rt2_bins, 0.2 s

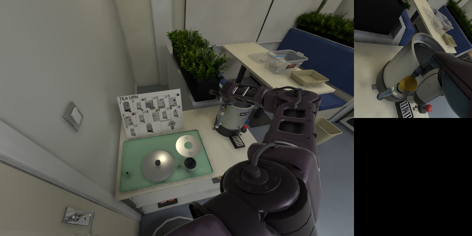R 401 -615 276, 0 2 -100, 27 -96 -2, 15, tips 12 19 105, 12 57 105, 5 37 52, -9 36 47, -18 35 43. Base. Head -37 48. Camera 114 -53 810, 54 -41 -74, -60 -80 0

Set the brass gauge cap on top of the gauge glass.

0 128 128 128 128 128 128 255 128 128 128 128 128 128 128 128 128 128 128 128 128 128 128 128 128 128 128 128
